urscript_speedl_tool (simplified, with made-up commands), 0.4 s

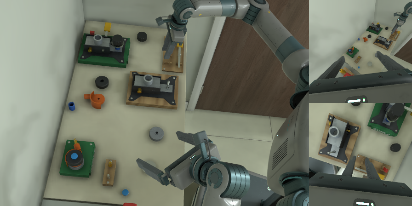R 151 1171 1027, -15 99 -1, -14 -1 99, 38. L 92 856 405, -46 68 57, 78 0 63, 128. Base. Camera 2049, 7 84 54, 100 -8 0

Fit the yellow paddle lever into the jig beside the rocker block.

right: speedl(in_tool([-0.106, 0.096, 0.016, 0.11, -0.08, -1.19]), a=5)
right: rq_move(180)
left: speedl(in_tool([0.000, 0.001, 0.000, 0.00, 0.00, 0.00]), a=5)
left: rq_move(0)
set_base([0.000, 0.000, 0.000])
